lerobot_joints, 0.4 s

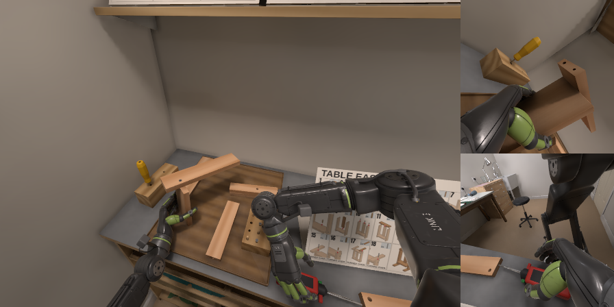R joints 73 43 -105 106 106 -102 -67, 241 -265 77, -26 -65 -71, -86 49 -13, 59, tips 15 10 124, 21 84 126, 4 84 126, -13 84 122, -27 86 109. L joints 12 16 -35 79 47 15 66, 558 39 82, 49 -87 9, -87 -49 -1, 83, tips 15 -1 124, 21 -107 124, 4 -90 126, -12 -94 122, -28 -102 104. Torso joints 454. Base. Head -13 38. Camera 107 -20 636, 77 -17 -61, -22 -98 0
{"right_j1.pos": 72.6, "right_j2.pos": 43.5, "right_j3.pos": -105.1, "right_j4.pos": 106.2, "right_j5.pos": 106.5, "right_j6.pos": -102.0, "right_j7.pos": -67.5, "right_grip.pos": 61, "right_thumb_x.pos": 15.2, "right_thumb_y.pos": 10.0, "right_thumb_z.pos": 124.5, "right_index_x.pos": 21.4, "right_index_y.pos": 83.5, "right_index_z.pos": 125.9, "right_middle_x.pos": 4.4, "right_middle_y.pos": 83.7, "right_middle_z.pos": 125.6, "right_ring_x.pos": -12.9, "right_ring_y.pos": 84.0, "right_ring_z.pos": 121.7, "right_little_x.pos": -27.3, "right_little_y.pos": 86.0, "right_little_z.pos": 109.3, "left_j1.pos": 12.2, "left_j2.pos": 15.9, "left_j3.pos": -35.5, "left_j4.pos": 79.4, "left_j5.pos": 46.7, "left_j6.pos": 15.3, "left_j7.pos": 66.3, "left_grip.pos": 86, "left_thumb_x.pos": 15.0, "left_thumb_y.pos": -0.9, "left_thumb_z.pos": 124.0, "left_index_x.pos": 21.3, "left_index_y.pos": -107.4, "left_index_z.pos": 123.5, "left_middle_x.pos": 3.7, "left_middle_y.pos": -90.2, "left_middle_z.pos": 125.7, "left_ring_x.pos": -12.1, "left_ring_y.pos": -93.6, "left_ring_z.pos": 121.7, "left_little_x.pos": -27.5, "left_little_y.pos": -102.1, "left_little_z.pos": 103.6, "t1.pos": 453.7, "forward.pos": 0.0, "left.pos": 0.0, "turn_left.pos": 0.0, "pan.pos": -12.7, "tilt.pos": 37.7}

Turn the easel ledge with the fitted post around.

{"right_j1.pos": 72.6, "right_j2.pos": 43.4, "right_j3.pos": -105.1, "right_j4.pos": 106.2, "right_j5.pos": 106.5, "right_j6.pos": -102.0, "right_j7.pos": -67.4, "right_grip.pos": 70, "right_thumb_x.pos": 15.1, "right_thumb_y.pos": -10.2, "right_thumb_z.pos": 124.0, "right_index_x.pos": 15.6, "right_index_y.pos": 104.4, "right_index_z.pos": 124.5, "right_middle_x.pos": 5.9, "right_middle_y.pos": 44.2, "right_middle_z.pos": 82.9, "right_ring_x.pos": -10.7, "right_ring_y.pos": 41.4, "right_ring_z.pos": 84.8, "right_little_x.pos": -21.5, "right_little_y.pos": 43.1, "right_little_z.pos": 87.5, "left_j1.pos": 12.1, "left_j2.pos": 15.9, "left_j3.pos": -35.4, "left_j4.pos": 79.4, "left_j5.pos": 46.9, "left_j6.pos": 15.2, "left_j7.pos": 66.5, "left_grip.pos": 71, "left_thumb_x.pos": 15.9, "left_thumb_y.pos": -55.9, "left_thumb_z.pos": 114.9, "left_index_x.pos": 20.0, "left_index_y.pos": -80.4, "left_index_z.pos": 129.2, "left_middle_x.pos": 5.6, "left_middle_y.pos": -76.1, "left_middle_z.pos": 122.3, "left_ring_x.pos": -11.3, "left_ring_y.pos": -85.8, "left_ring_z.pos": 122.0, "left_little_x.pos": -28.9, "left_little_y.pos": -94.3, "left_little_z.pos": 107.6, "t1.pos": 453.6, "forward.pos": 0.0, "left.pos": 0.0, "turn_left.pos": 0.0, "pan.pos": -12.7, "tilt.pos": 37.7}
